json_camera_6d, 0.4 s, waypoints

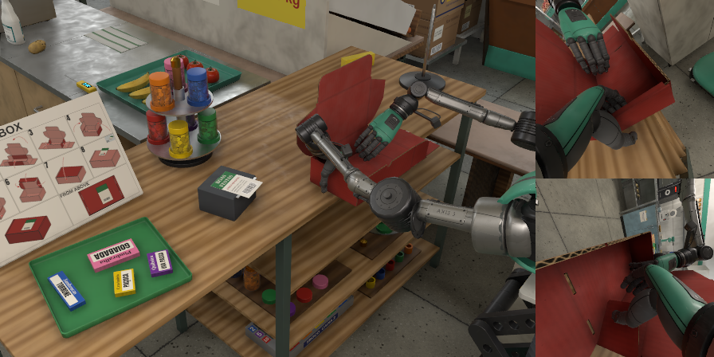R 294 -78 1647, -51 55 66, -41 52 -75, 46, tips 15 13 125, 21 73 125, 4 73 125, -12 74 121, -28 76 109. L 178 16 1553, -7 86 51, -69 33 -64, 50, tips 15 -13 124, 21 -78 125, 4 -79 125, -12 -81 121, -27 -83 110. Base. Camera 1820, -1 -82 -58
{"right": {"position": [0.294, -0.078, 1.647], "rotation": [0.756, 0.654, 0.034, -0.413, 0.517, -0.750], "gripper": 0.046, "thumb": [0.015, 0.013, 0.125], "index": [0.021, 0.073, 0.125], "middle": [0.004, 0.073, 0.125], "ring": [-0.012, 0.074, 0.121], "little": [-0.028, 0.076, 0.109]}, "left": {"position": [0.178, 0.016, 1.553], "rotation": [0.721, 0.395, -0.570, -0.690, 0.330, -0.644], "gripper": 0.050, "thumb": [0.015, -0.013, 0.124], "index": [0.021, -0.078, 0.125], "middle": [0.004, -0.079, 0.125], "ring": [-0.012, -0.081, 0.121], "little": [-0.027, -0.083, 0.110]}, "base": [0.000, 0.000, 0.000]}

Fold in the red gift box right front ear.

{"right": {"position": [0.267, -0.081, 1.650], "rotation": [0.755, 0.655, 0.040, -0.408, 0.516, -0.753], "gripper": 0.042, "thumb": [0.014, 0.017, 0.124], "index": [0.021, 0.073, 0.125], "middle": [0.004, 0.074, 0.125], "ring": [-0.012, 0.074, 0.121], "little": [-0.028, 0.076, 0.109]}, "left": {"position": [0.175, 0.031, 1.563], "rotation": [0.724, 0.390, -0.569, -0.684, 0.300, -0.664], "gripper": 0.060, "thumb": [0.015, -0.014, 0.124], "index": [0.019, -0.091, 0.126], "middle": [0.004, -0.086, 0.127], "ring": [-0.012, -0.081, 0.121], "little": [-0.027, -0.082, 0.110]}, "base": [0.000, 0.000, 0.000]}
